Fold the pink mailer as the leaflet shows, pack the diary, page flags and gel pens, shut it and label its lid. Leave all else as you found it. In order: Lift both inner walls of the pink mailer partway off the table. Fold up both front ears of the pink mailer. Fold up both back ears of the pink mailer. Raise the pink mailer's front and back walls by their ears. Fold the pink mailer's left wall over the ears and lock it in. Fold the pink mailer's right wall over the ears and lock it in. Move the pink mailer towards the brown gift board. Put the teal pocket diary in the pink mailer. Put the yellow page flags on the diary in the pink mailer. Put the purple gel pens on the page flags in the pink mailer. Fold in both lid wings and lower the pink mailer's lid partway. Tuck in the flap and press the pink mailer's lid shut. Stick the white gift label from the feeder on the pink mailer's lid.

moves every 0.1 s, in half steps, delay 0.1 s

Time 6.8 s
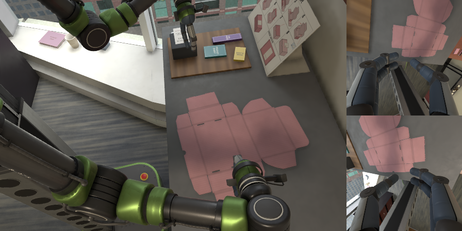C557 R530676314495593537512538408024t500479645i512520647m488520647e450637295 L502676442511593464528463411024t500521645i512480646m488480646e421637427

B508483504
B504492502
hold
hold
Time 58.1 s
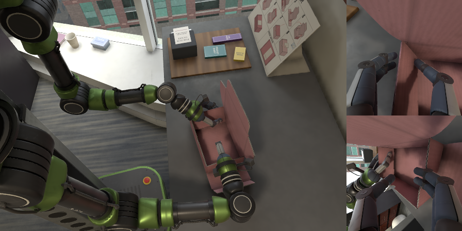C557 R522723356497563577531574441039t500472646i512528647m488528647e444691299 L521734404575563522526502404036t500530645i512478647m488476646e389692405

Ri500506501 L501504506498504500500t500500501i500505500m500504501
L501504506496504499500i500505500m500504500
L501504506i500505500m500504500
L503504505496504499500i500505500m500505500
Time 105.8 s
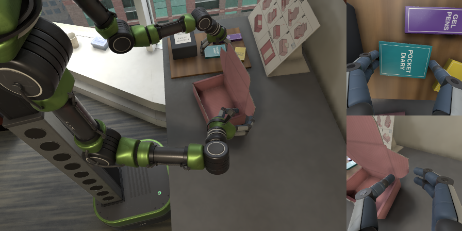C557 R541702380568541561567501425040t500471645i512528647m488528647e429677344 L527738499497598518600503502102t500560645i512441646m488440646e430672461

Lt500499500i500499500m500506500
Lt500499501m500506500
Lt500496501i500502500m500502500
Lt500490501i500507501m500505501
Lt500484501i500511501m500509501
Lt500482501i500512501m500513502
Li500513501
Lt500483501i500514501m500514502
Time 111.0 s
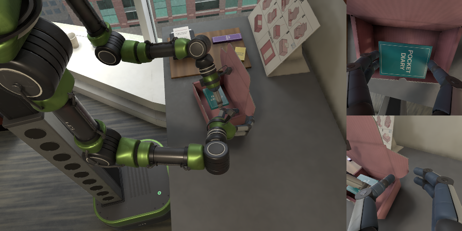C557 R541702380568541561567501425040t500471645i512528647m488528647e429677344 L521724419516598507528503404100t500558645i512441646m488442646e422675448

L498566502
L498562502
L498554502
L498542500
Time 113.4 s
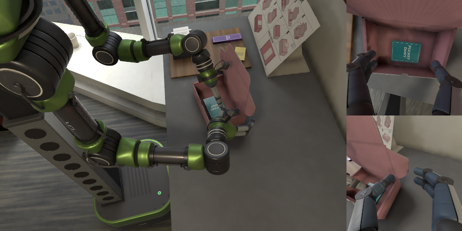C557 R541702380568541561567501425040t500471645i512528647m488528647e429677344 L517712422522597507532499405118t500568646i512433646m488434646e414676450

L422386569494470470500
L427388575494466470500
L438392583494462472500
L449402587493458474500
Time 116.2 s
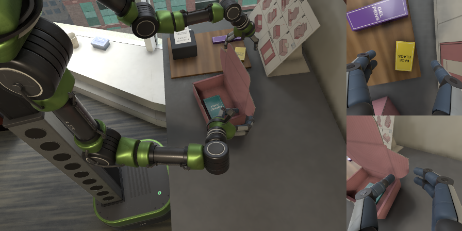C557 R540702380568541561567501425040t500471645i512528647m488528647e428677344 L556728491499598518597505477117t500567645i512433646m488434646e456659465

hold
hold
L500502500t500492500i500509500m500509500
L500506500t500488500i500513500m500512500
L500512500498498500500t500488500i500513500m500512500
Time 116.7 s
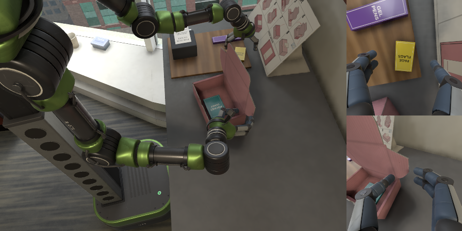C557 R540702380568541561567501425040t500471645i512528647m488528647e428677344 L556729491499598518597505476103t500561646i512440646m488441647e456659465

L500516498t500489500i500513500m500512500
L500520498t500496500i500501500m500501500
L500522498t500495500i500504500m500504500
L500520498i500504500m500504500
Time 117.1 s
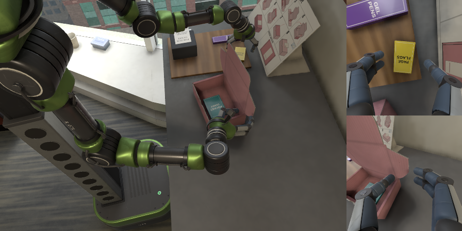C557 R541702380568541561567501425040t500471645i512528647m488528647e428677344 L557732491499598518597505477086t500552646i512449646m488448647e457658465

L500518500t500495500
L498518500t500496500i500504500m500505500
L498516500t500494500i500504500m500504500
L498516500t500498500i500502500m500502500
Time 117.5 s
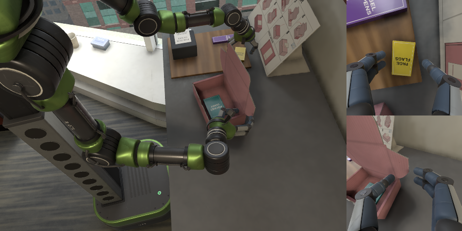C557 R541702380568541561567501425040t500471645i512528647m488528647e428677344 L557735491499598517597505477075t500546646i512454646m488454647e459658466

L498514500t500495500i500504500m500504500
L498514500t500501500i500500501m500501500
L498512500
Li500499500m500499500
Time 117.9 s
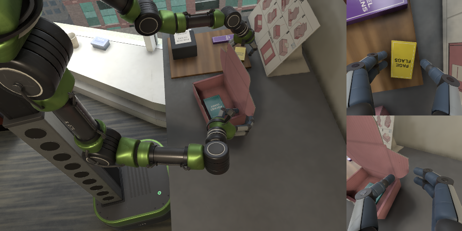C557 R540702380568541561567501425040t500471645i512528647m488528647e428677344 L557738491499598518597505477072t500545646i512455647m488456647e459657466

hold
hold
hold
Lt500495500i500505500m500505500
hold
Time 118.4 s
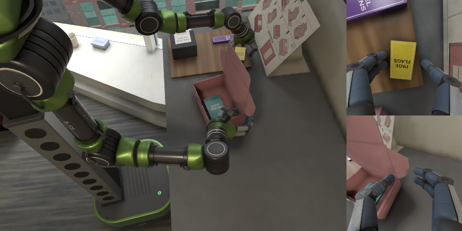C557 R540702380568541561567501425040t500471645i512528647m488528647e428677344 L557738491499598518597505477072t500545646i512456647m488456646e460657466

Lt500495500i500505500m500505500
Lt500495500i500505500m500505500
Lt500495500i500505500m500505500
Lt500495500i500505500m500501500
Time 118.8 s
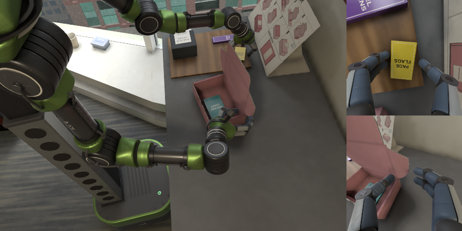C557 R540702380568541561567501425040t500471645i512528647m488528647e428677344 L557738491499598518597505477061t500538646i512463647m488457646e460657466

Lt500495500i500505500
Lt500495500i500505500
Lt500495500i500505500
Lt500495500i500505500
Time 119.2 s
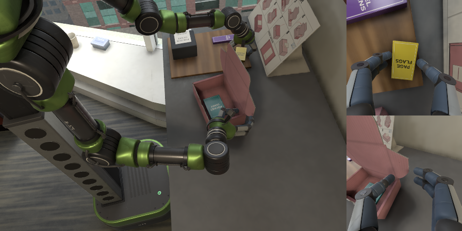C557 R541702380568541561567501425040t500471645i512528647m488528647e428677344 L557738491499598518597505477056t500535646i512467647m488456646e460657466

Lt500499500i500505500
Li500505500
Lt500495499i500503499m500504500
Lt500489497i500506498m500508500
Lt500484496i500508497m500511499
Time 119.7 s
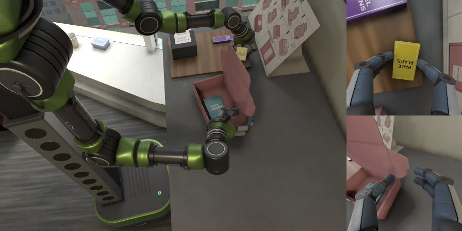C557 R540702380568541561567501425040t500471645i512528647m488528647e428677344 L557738491500598518597504477054t500535646i512471647m488457646e460657466

Li500508498
Lm500510500
L494498501i500508499m500505501
L494492501
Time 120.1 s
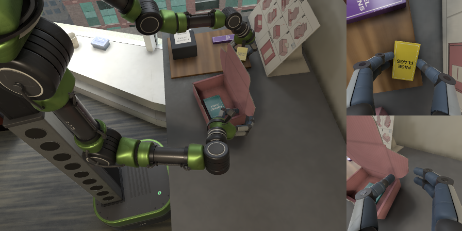C557 R541702380568541561567501425040t500471645i512528647m488528647e428677344 L558738491499598518597505477050t500533645i512471646m488462646e460656466

L494482501
L494462501
L494440501m500504499
L496416499t500488498i500516497m500506499
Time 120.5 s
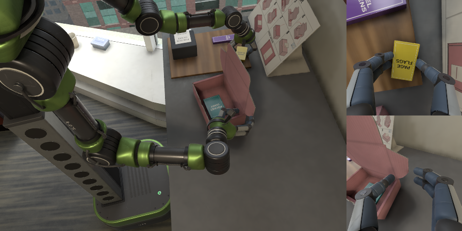C557 R541702380568541561567501425040t500471645i512528647m488528647e428677344 L557735491499598518597505477045t500529644i512468647m488465647e458658465

L498400500i500519496m500507499
L484396497500504500500m500506499
L459406491498512500500
L422432484496522499500
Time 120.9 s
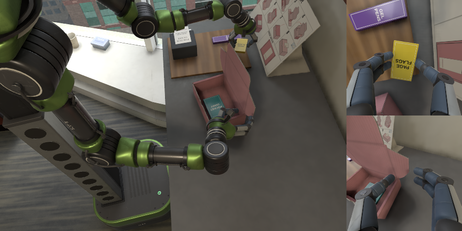C557 R541702380568541561567501425040t500471645i512528647m488528647e428677344 L555718491500598517597504475044t500530645i512469647m488467646e454661465

L388460479496532497500
L365482474496538497500
L354494474498542498500
L353500471500544498500
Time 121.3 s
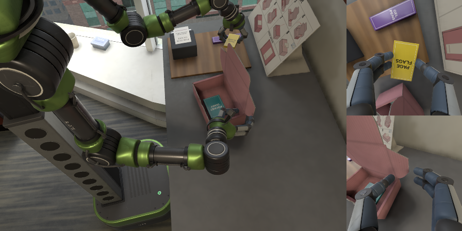C557 R540702380568541561567501425040t500471645i512528647m488528647e428677344 L536713487505599515591502458044t500530645i512469647m488467646e435671462

L358504468502546498500
L369506454504548501500
L385508433504548501500
L409508405502548500500
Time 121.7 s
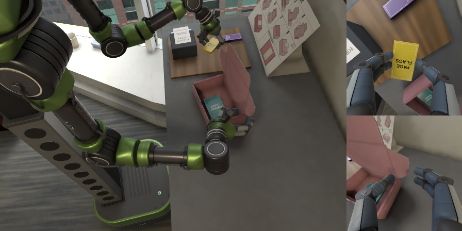C557 R540702380568541561567501425040t500471645i512528647m488528647e429677344 L517714482509598515579502439044t500530645i512469647m488467646e416676456

L435508382500548500500
L462506367500548500500
L487504358500544502500
L508504357500540502500t500487497m500503499
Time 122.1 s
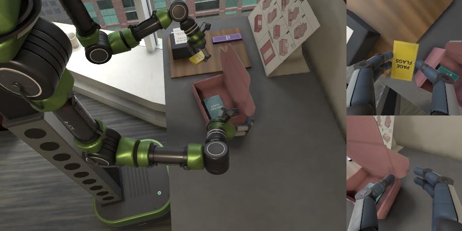C557 R540702380568541561567501425040t500471645i512528647m488528647e429677344 L508715463513598514560503420044t500530645i512469647m488467646e407677453

L526502356500536502500
L538502359500534502500
L548502361500532502500
L552504368500528502500
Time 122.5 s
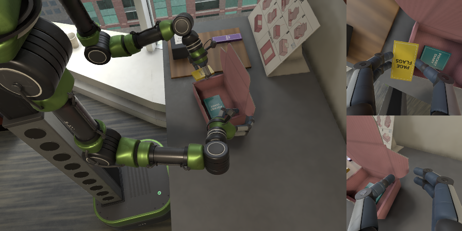C557 R541702380568541561567501425040t500471645i512528647m488528647e429677344 L512716440515598511542504410045t500530645i512469647m488467646e413676451

L552504378500524502500
L543510403500518500500
L528520436498512500500
L513524468
